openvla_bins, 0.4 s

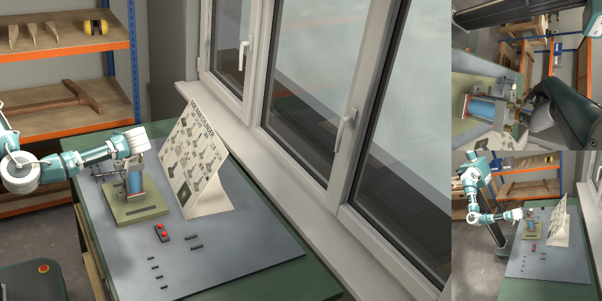R -341 14 1537, 13 24 96, -97 -19 18, 11, tips 15 29 124, 15 65 125, 6 43 74, -10 40 66, -21 39 59. Base. Camera 1920, 6 -83 -56

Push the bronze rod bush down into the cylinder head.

128 137 134 128 129 127 30 128 128 128 128 128 128 128 128 128 128 128 128 128 128 128 128 128 128
